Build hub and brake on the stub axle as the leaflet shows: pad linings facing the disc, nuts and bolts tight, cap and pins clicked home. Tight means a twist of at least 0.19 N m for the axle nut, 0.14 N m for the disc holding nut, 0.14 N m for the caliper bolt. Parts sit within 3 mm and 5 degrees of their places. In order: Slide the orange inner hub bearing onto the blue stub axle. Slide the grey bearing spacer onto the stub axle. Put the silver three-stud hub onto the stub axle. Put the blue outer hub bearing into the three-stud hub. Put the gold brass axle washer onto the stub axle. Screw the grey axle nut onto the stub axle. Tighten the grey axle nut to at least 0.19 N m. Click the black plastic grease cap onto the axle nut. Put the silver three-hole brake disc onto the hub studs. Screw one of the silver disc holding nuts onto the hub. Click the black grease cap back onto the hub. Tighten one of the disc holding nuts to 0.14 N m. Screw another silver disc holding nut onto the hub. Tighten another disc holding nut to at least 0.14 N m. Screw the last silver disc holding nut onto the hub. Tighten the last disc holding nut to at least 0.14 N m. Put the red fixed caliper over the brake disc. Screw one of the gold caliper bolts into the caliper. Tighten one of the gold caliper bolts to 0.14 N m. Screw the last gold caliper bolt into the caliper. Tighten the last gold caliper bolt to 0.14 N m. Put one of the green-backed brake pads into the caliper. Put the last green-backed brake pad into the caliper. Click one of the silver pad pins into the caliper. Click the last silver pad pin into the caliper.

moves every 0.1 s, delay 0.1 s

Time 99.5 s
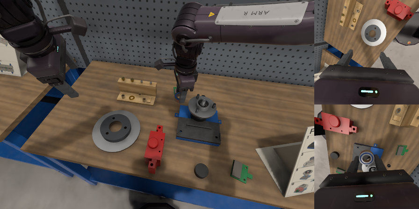C551 R523611350500600500490500600046e574522300 L442571328500596529521529407084e386509258 E500550

hold
hold
hold
R510501501500502500500
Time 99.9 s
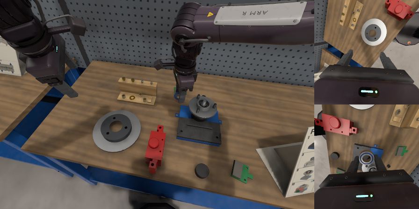C551 R523611350500600500490501599046e575522300 L442571328500596529522528407084e388509258 E500550

R518503503500504500500
R528505507500507500500
R537507510500510500500
R545508512500512500500
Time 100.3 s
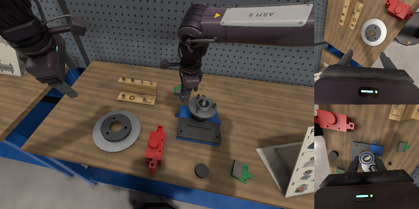C551 R532613352500600499498501600046e581524299 L442571328500596529521529407084e388509258 E500550

R550510513500513500500
R545513512501512500500
R535515508501509500500
R519515504500505500500
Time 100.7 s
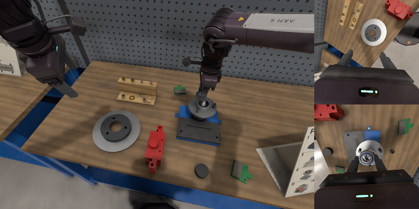C551 R551619358500600499516501599046e589528297 L442571328500596529521529407084e387509258 E500550

R507513501
R501508499500501499500
hold
hold
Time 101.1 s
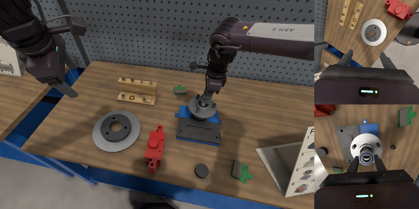C551 R555624359501600499520501598046e589530297 L442571328500596529521529407084e387509258 E500550

hold
R500502499501500501500
R499506499
R499509498
